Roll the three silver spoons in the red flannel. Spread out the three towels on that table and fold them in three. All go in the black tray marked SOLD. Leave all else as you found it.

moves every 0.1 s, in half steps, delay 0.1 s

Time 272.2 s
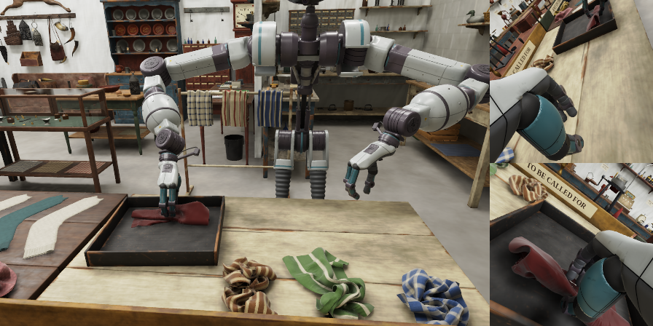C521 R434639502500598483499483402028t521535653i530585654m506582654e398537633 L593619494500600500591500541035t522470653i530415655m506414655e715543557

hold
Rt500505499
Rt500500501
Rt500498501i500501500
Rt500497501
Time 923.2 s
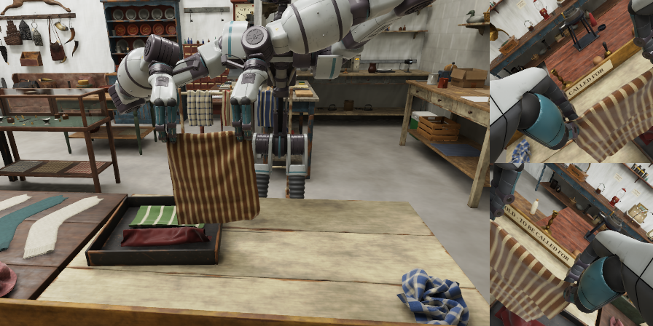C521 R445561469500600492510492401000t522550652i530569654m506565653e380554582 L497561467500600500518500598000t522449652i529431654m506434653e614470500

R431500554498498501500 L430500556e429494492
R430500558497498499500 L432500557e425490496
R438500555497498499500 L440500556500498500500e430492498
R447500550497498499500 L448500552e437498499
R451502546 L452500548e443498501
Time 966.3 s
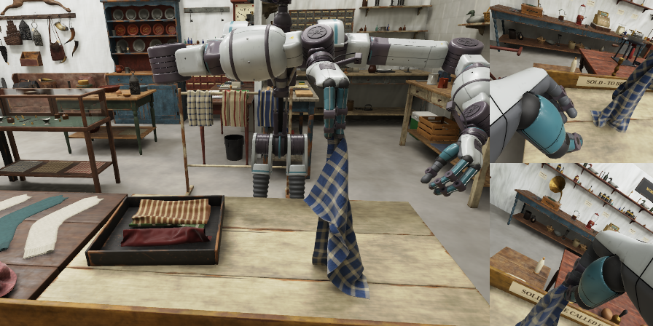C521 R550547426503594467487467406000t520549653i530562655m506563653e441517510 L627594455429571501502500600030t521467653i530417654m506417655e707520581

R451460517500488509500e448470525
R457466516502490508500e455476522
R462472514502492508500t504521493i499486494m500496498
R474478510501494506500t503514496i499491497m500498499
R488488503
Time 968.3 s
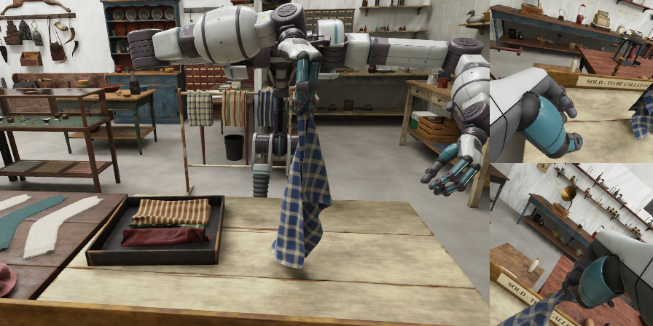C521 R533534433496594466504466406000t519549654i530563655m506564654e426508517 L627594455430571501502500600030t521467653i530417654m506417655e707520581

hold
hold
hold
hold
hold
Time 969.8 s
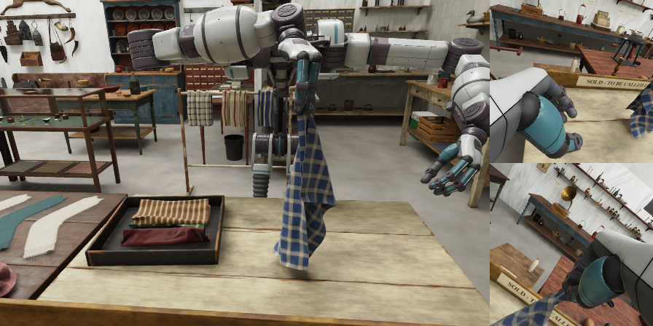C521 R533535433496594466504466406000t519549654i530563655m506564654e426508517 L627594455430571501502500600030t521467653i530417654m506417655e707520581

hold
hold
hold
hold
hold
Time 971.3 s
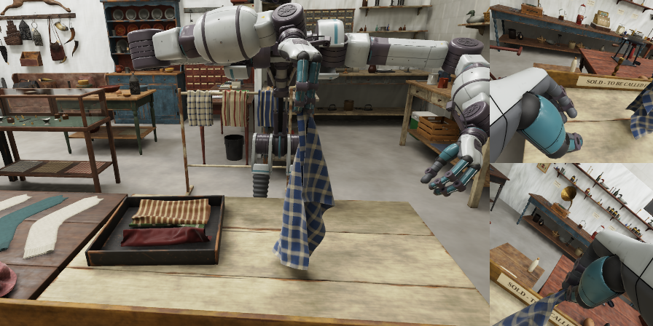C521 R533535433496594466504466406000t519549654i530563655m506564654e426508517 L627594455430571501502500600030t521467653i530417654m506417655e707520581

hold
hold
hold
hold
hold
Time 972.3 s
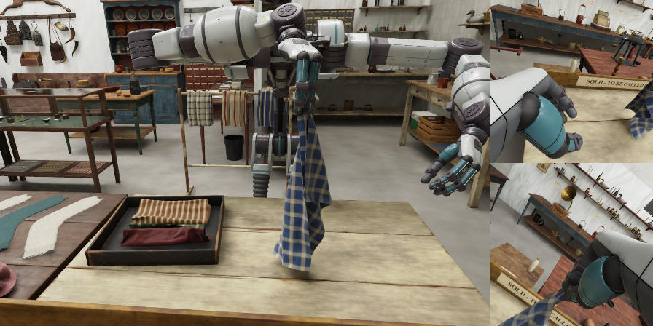C521 R533535433496594466504466406000t519549654i530563655m506564654e426508517 L627594455430571501502500600030t521467653i530417654m506417655e707520581

hold
hold
hold
R497500504499492503500 L499502498
R492500506501484506500 L499504498
R488498508502478508500 L498504496499500503500
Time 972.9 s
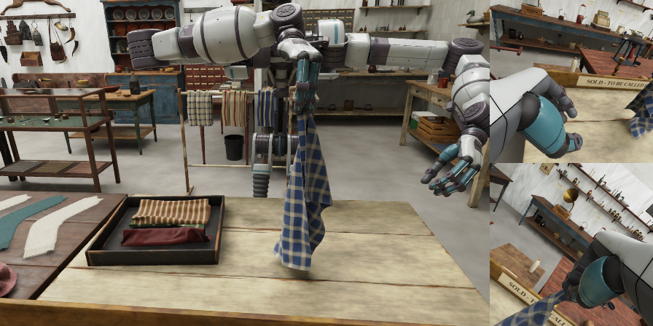C521 R533535434496594466508466406000t519549654i530563655m506564654e426508517 L627594455429571501502500600030t521467653i530417654m506417655e707520581

R489496510502474508500 L498502496
R487498511500472509500t504515495i499490496e467490523 L500504496501500502500
R486498511500470509500t504517494i499488495m501496498 L500506496
R485496514503468510500t504515495i499490496m501497499 L498506496501500502500
R485500514503468512500t504517494i499489496m500496498 L498508496499502503500
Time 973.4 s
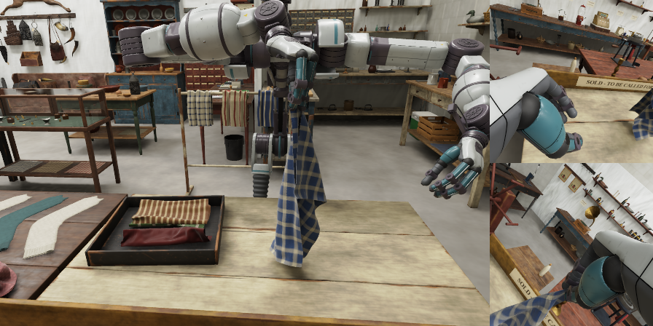C521 R530534436496594465534469412000t518549654i530562654m506564654e417506523 L626595454428570502502500600030t521467653i530417654m506417655e707521579

R486498511501466511500t505520493i499488495m500495498 L499506494499502503500
R487498511503466510500t505518494i499489496m500496498 L499506494
R486498511503466512500t505519494i499487495m501495498 L497504495501500502500
R486498513501468511500t505521493i498485494e478486519 L497504495499500503500
R487500511503470510500t506524491i498484493m501493497 L499506494499500503500
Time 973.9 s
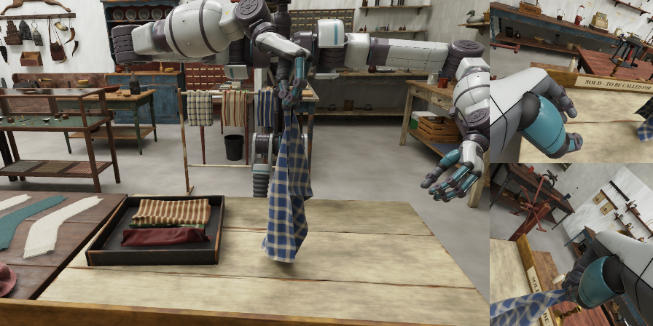C521 R526533440496594465563476427000t518550653i531562655m506564654e410505529 L626597453427568502503500600030t521467653i530417654m506417655e706522577

R489498510503470510500t506526490i498483493 L499506494
R490500507503470510500 L499508494501502502500
R491502509503470510500 L498508492502502504500
R491502509503470510500 L498508492
R490502507503470510500t505523492i497486494 L497508495499500503500
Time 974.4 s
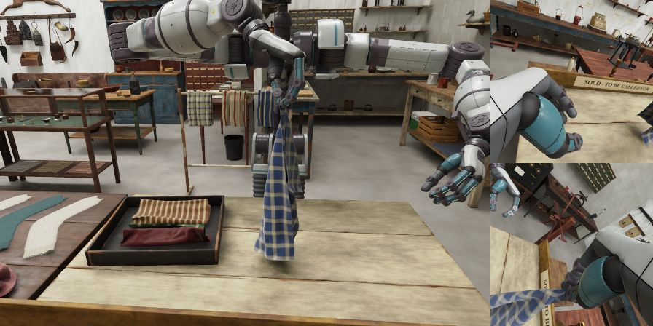C521 R523533442496594465582483445000t518550653i532561654m506564654e406503532 L625599451425566503504500600030t521467653i530417654m506417655e705524575

R491504509501468511500t505521493i497487495m500494497 L497508495499500503500
R491506509502468513500t504514496i498492497m500496498e500496500 L499508494499502503500
R491508509503468512500t505513496 L498506492499502503500
R493508508503468512500t506515495i500490496 L498506492500500504500
R492510506501470511500t506518494i499488495m500494497 L497508493502500504500
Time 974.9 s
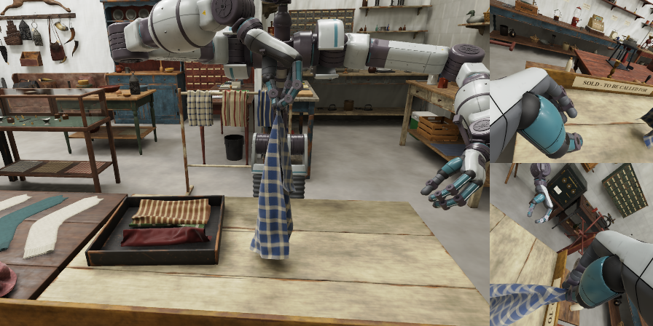C521 R521535445497594466596494474000t517550653i530562655m506565654e406503532 L625600449423564504505500600030t521467653i530417654m506417655e705526573

R494508505501472511500t506520493i499487495 L497508493501502502500
R494510505503476510500t505513496i499491496m500495498 L497508493499502503500
R495512507502478508500t506514496i500490496 L499508494
R495512504501480506500t506513496i500492497m501496498 L499508494500500504500
R495512504501484506500 L497508493
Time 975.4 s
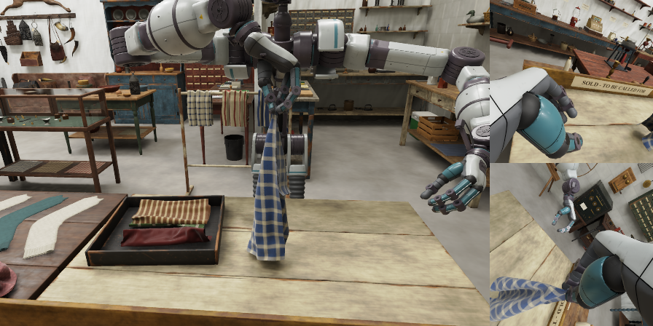C521 R519538447497594465600503498000t517549654i530561654m505565655e408506530 L624603447422562504506500600030t521467653i530417654m506417655e704528571

R497514504503490505500 L497510493501502502500
R500516500502494504500 L496506491501502502500
R506524499e503504496 L498508492500502504500
R513532498e505506496 L497510493
R521540498e509514491 L494510492500502504500e495522494
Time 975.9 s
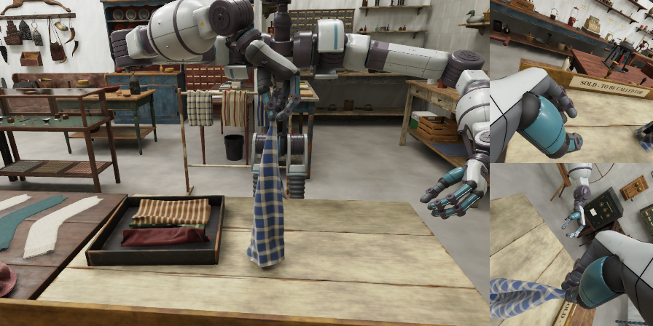C521 R519543447496594466600506505000t517549654i531560654m505565655e409508529 L623605445420560506508500600030t521467653i530417654m506417655e702531568

R529546499e514518489 L493508490e493524495
R532550498e517522485 L494514492502502504500e492524493
R534538497e520516486 L492508488500502504500e491520491
R534532497e522512485 L490514489500502504500e490524489
R536524496e521508483 L490510489500502504500e490524489
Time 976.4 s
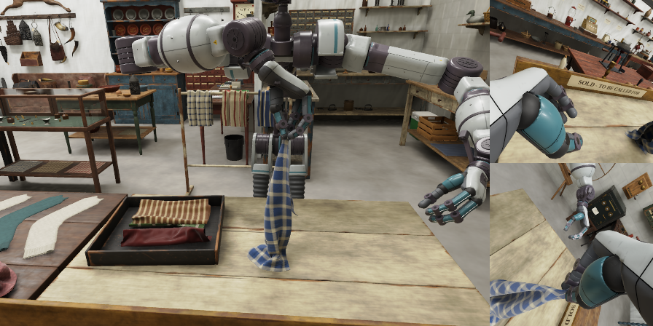C521 R526554446496594466600506505000t517549653i531560654m505565655e413512526 L621607443418557508509500600030t521467653i530417654m506417655e700537566

R536524496e524508481 L488514490502502504500e490526489
R539520494 L488514488502502504500e488526490
R541516493 L488510490500502504500e488524490
R544518494 L488512490500502504500e488526490
R543520492 L488514490500502504500e488528490
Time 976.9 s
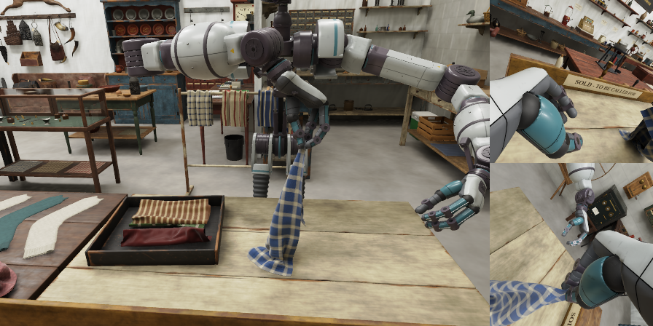C521 R538560445496594466600506505000t517549653i531560654m505565655e420514521 L618611440416553510512500599030t521467653i530417654m506417655e697544563

R545514492 L488510490500502504500e488526490
R543512492 L490510489500502504500e487524491
R543512492 L490510489500502504500e487526491
R540512492 L489510492500502504500e487526491
R535512494 L490512494502502504500e488522494
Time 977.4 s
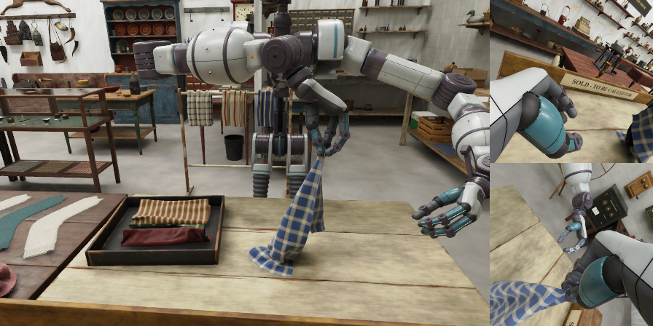C521 R550564442496594466600506505000t517549653i531560654m505565655e430515515 L615614437414550512514500599030t521467653i530417654m506417655e694551560

R522502496 Le492512497
hold
R499502503
hold
hold
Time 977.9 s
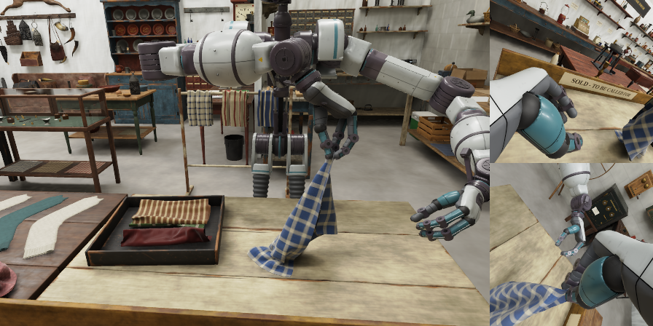C521 R553565442496594466600506505000t517549653i531560654m505565655e434516513 L614614437414549513515500599030t521467653i530417654m506417655e692554559

hold
R513504496 L498504496
R526506494 L493506495499502503500e491518495
R529508495 L493506495e489524496
R522508496 L496508495e492520497
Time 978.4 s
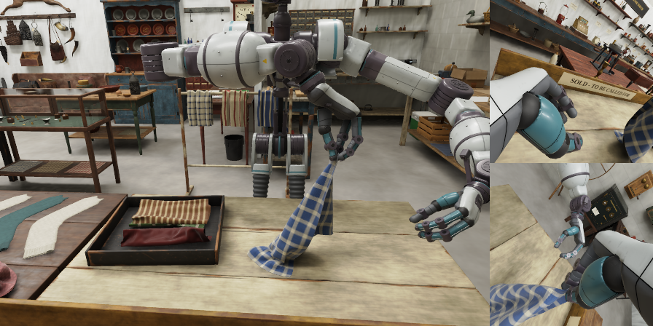C521 R556566441496594466600506505000t517549653i531560654m505565655e436516512 L613615436413548513515500599030t521467653i530417654m506417655e691556559

L498502496501500502500e496510500
R503500501
hold
hold
hold
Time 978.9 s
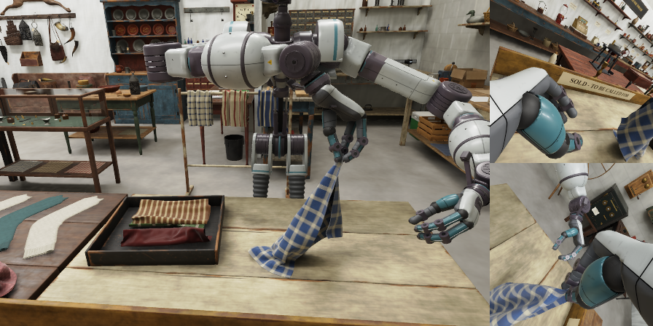C521 R559567440496594466600506505000t517549653i531561654m505565655e439517511 L612615435413547514516500599030t521467653i530417654m506417655e690558559

hold
hold
hold
hold
hold
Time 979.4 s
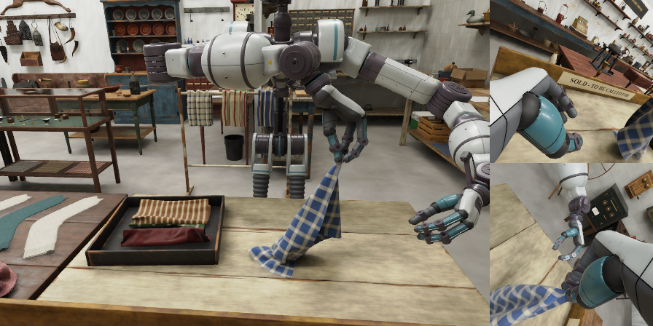C521 R559567440496594466600506505000t517549653i531561654m505565655e439517511 L612616435413547514516500599030t521467653i530417654m506417655e690558559

hold
hold
hold
hold
hold
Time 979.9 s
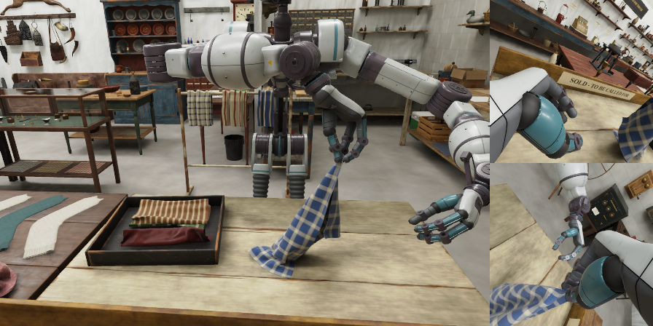C521 R559567440496594466600506505000t517549653i531561654m505565655e439517511 L612616435413547514516500599030t521467653i530417654m506417655e690558559

hold
hold
hold
hold
hold
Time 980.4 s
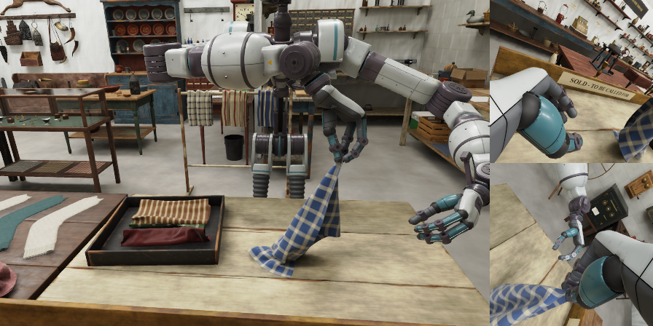C521 R559567440496594466600506505000t517549653i531561654m505565655e439517511 L612616435413547514516500599030t521467653i530417654m506417655e690558559

hold
hold
hold
hold
hold
hold
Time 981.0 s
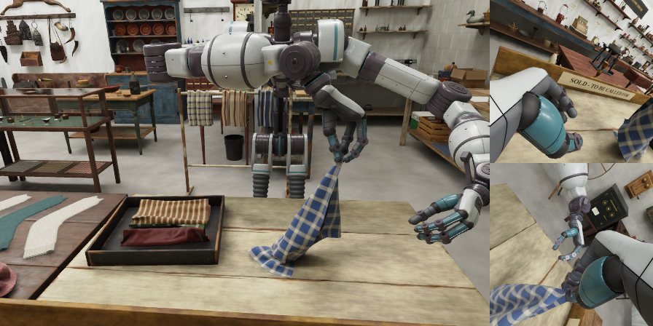C521 R559567440496594466600506505000t517549653i531561654m505565655e439517511 L612616435413547514516500599030t521467653i530417654m506417655e690558559

hold
hold
hold
hold
hold
hold
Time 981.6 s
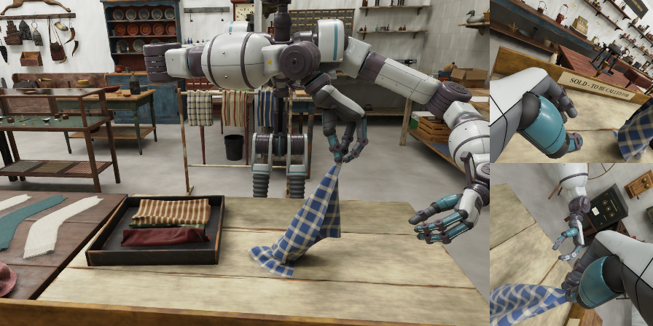C521 R559567440496594466600506505000t517549653i531561654m505565655e439517511 L612616435413547514516500599030t521467653i530417654m506417655e690558559

hold
hold
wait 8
R500498500
R495486498
R489472496
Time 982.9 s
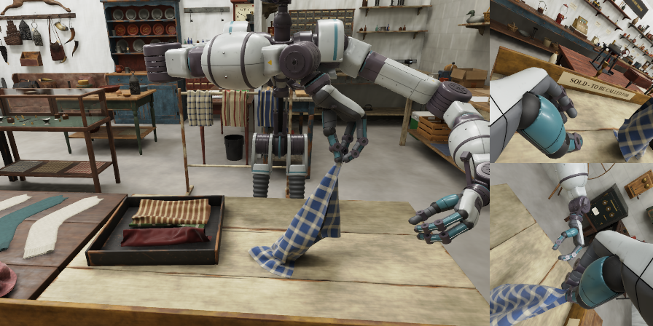C521 R559567440496594466600506505000t517549653i531561654m505565655e439517511 L612616435413547514516500599030t521467653i530417654m506417655e690558559

R484460494
R481454494
R480446492e491472504
R478444491e491468504
R478442491e491472504
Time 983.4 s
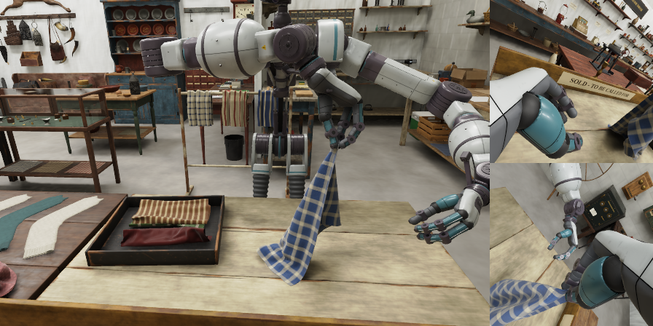C521 R555556439497594466600506505000t517549653i531561654m505565655e436512512 L612616435413547514516500599030t521467653i530417654m506417655e690558559

R480444490e493474503
R480446487e497474504
R484448486e501476502
R489454486e504480500
R491464482e508484498
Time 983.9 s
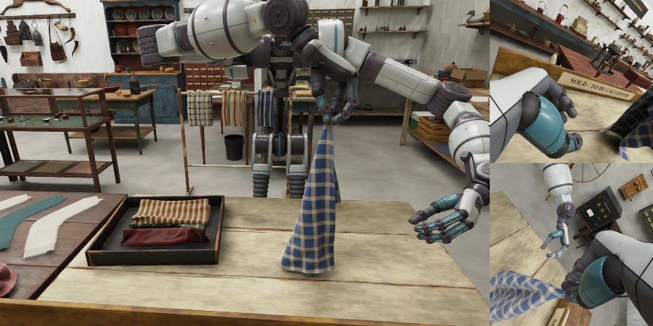C521 R549541436497594466600506505000t517549653i531561654m505565655e435505513 L612615435413547514516500599030t521467653i530417654m506417655e690558559

R495464476
R498468468
R496476460
R496476451
R495476444
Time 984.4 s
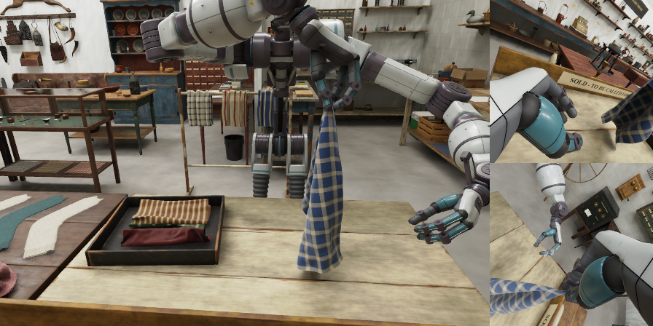C521 R548532429497594466600506506000t517549653i531561654m505565655e440501511 L612616436413547514516500599030t521467653i530417654m506417655e690558559

R494480443e539486488
R495482444
R496482451
R497486457498500501500t506516495i499491497m501495498
R497488466t505514496i499492497
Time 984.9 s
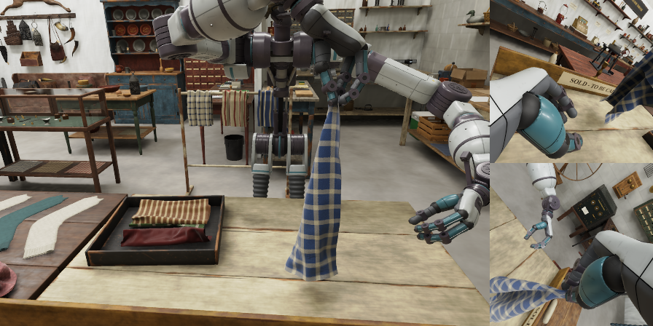C521 R546527415497594467600505506000t517549653i531561654m505565655e450499507 L612616435413547514516500599030t521467653i530417654m506417655e690558559

R498492481t505515496
R499496494t505513496i498492497
hold
Rm500495498
hold
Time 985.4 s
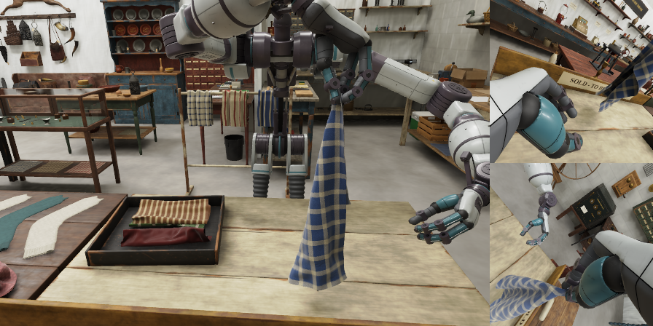C521 R546525409497594466600506506000t517550653i530562655m506565655e455498506 L612616435413547514516500599030t521467653i530417654m506417655e690558559

hold
hold
hold
hold
hold
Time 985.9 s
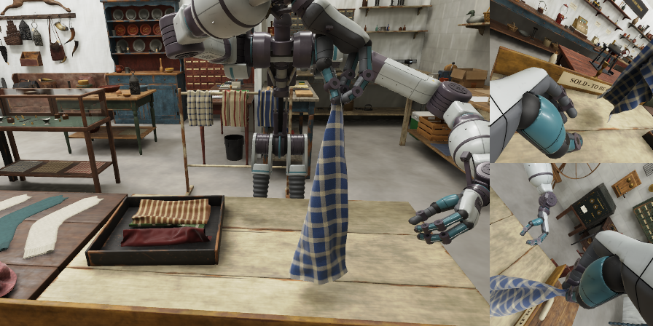C521 R546525409496594466600506506000t517550653i530562655m506565655e454498506 L612616435413547514516500599030t521467653i530417654m506417655e690558559

hold
hold
hold
hold
hold
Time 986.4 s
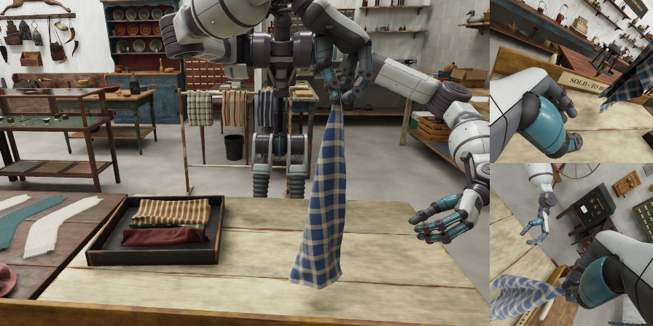C521 R546525409496594466600506506000t517550653i530562655m506565655e454498506 L612616435413547514516500599030t521467653i530417654m506417655e690558559

hold
hold
hold
hold
hold
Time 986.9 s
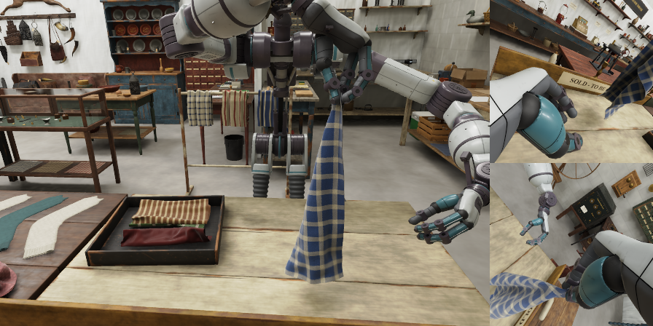C521 R546525409496594466600506506000t517550653i530562655m506565655e454498506 L612616435413547514516500599030t521467653i530417654m506417655e690558559

hold
hold
hold
hold
hold
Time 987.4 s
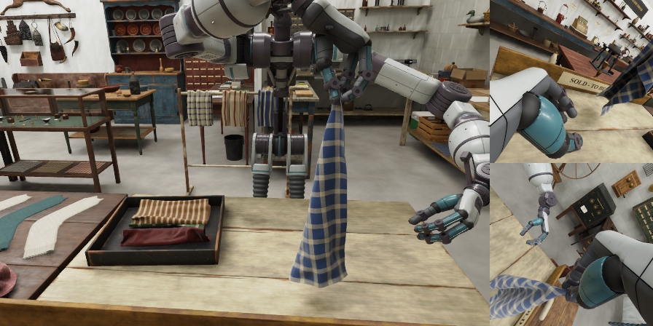C521 R546525409496594466600506506000t517550653i530562655m506565655e454498506 L612616435413547514516500599030t521467653i530417654m506417655e690558559

hold
hold
hold
hold
hold
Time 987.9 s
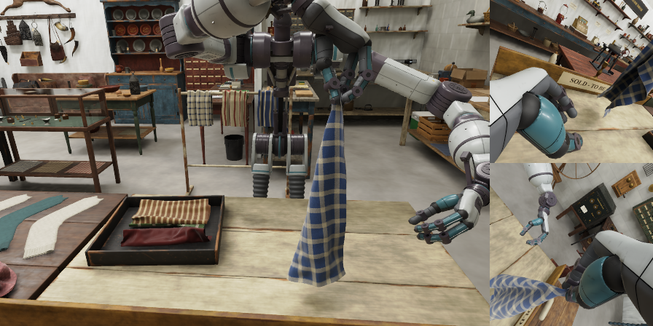C521 R546525409496594466600506506000t517550653i530562655m506565655e454498506 L612616435413547514516500599030t521467653i530417654m506417655e690558559

hold
hold
hold
hold
hold
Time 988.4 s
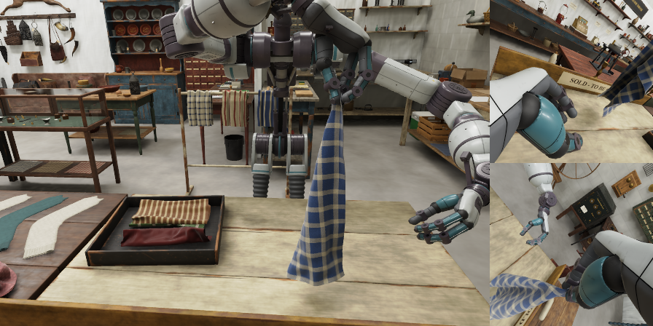C521 R546525409496594466600506506000t517550653i530562655m506565655e454498506 L612616435413547514516500599030t521467653i530417654m506417655e690558559

hold
hold
hold
hold
hold
